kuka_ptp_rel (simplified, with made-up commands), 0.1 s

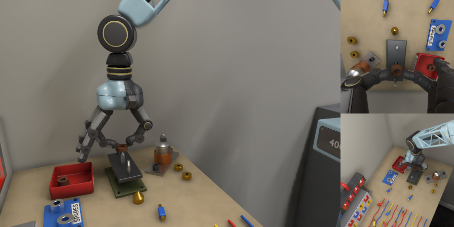R joints 42 33 21 108 -15 41 -22, 636 -274 104, 3 1 -100, 99 16 4, 23, tips 0 -25 158, 30 99 174, 0 21 160, -30 99 174. Torso joints 502. Camera 666 325 368, -25 -92 -29, -96 26 0

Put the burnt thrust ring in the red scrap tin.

PTP_REL {A1 -1.72, A2 0.44, A3 -1.30, A4 -1.60, A5 0.72, A6 0.62, A7 4.12}
GRIP(7.9)
SET_thumb({thumb_x 0.0, thumb_y 1.9, thumb_z -1.1})
SET_middle({middle_x 0.0, middle_y -0.9, middle_z -1.0})
